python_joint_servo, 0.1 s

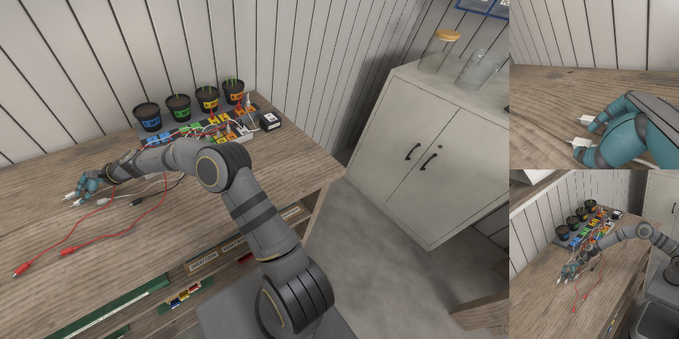R joints -1 55 34 73 55 21 -31, 589 365 23, -21 79 -58, 97 25 0, 13, tips 13 21 104, 12 58 105, 6 36 62. Torso joints 480. Base. Head -30 49. Camera 8 119 570, 57 -34 -75, -51 -86 0
arm.servo_j([-0.013, 0.965, 0.587, 1.266, 0.965, 0.366, -0.547])
arm.gripper.move(0.013)
arm.move_thumb(0.013, 0.021, 0.104)
arm.move_index(0.012, 0.058, 0.105)
arm.move_middle(0.006, 0.036, 0.062)
torso.move(0.480)
base.move(0.000, 0.000, 0.000)
head.move(-0.532, 0.849)

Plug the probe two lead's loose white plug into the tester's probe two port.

arm.servo_j([0.015, 1.015, 0.636, 1.265, 0.993, 0.346, -0.609])
